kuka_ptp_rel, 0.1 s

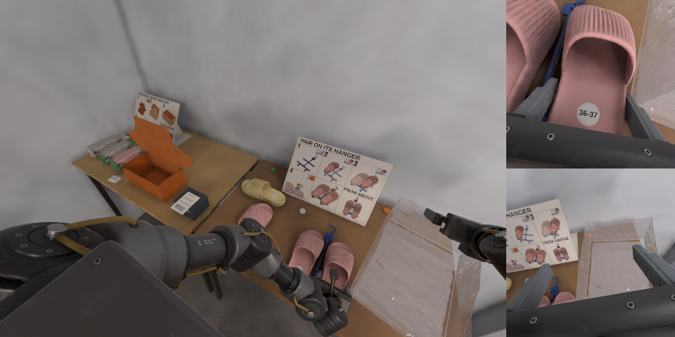R joints 72 38 -69 115 -75 -59 -37, 640 -213 1196, 82 5 -57, 6 -100 0, 110. L joints 47 -4 -117 62 1 -69 -63, 527 -34 825, 77 2 -64, 3 -100 0, 87. Torso joints 930. Base. Head 33 41. Camera 121 46 1634, 63 41 -66, 54 -84 0

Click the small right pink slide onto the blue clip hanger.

R: PTP_REL {A1 -0.01, A2 0.01, A3 0.01, A4 -0.04, A5 0.08, A6 0.02, A7 -0.09}
L: PTP_REL {A1 -0.27, A2 -0.37, A3 -0.17, A4 -1.25, A5 0.08, A6 0.80, A7 0.09}
L: GRIP(70.3)
